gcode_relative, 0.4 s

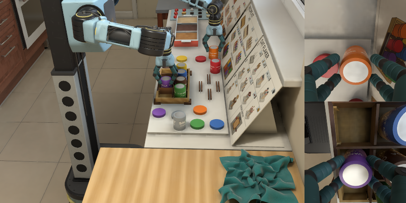R 349 -35 833, 0 0 -100, 100 0 0, 31, tips 19 -23 130, 19 24 131, -19 25 131, -19 -24 131. L 579 311 830, 0 0 -100, 100 0 0, 47, tips 18 31 131, 19 -32 131, -19 -31 131, -19 32 131. Base. Camera 480 -1524 1673, -11 84 -54, 99 10 -5

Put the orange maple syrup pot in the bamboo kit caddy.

T1 G91 G1 X0.1 Y-0.1 Z1.9 A-0.2 B0.0 C0.0 S33.8
T1 M100 (thumb) 0.7 -16.5 4.2
T1 M100 (index) -1.0 26.1 8.9
T1 M100 (middle) -1.0 27.0 9.8
T1 M100 (ring) -1.0 -26.2 8.9
T2 G91 G1 X0.4 Y0.3 Z-2.1 A0.0 B0.0 C0.0 S35.4
T2 M100 (thumb) 0.0 -6.0 0.0
T2 M100 (index) 0.0 5.3 0.0
T2 M100 (middle) 0.0 4.1 0.0
T2 M100 (ring) 0.0 -5.3 0.0
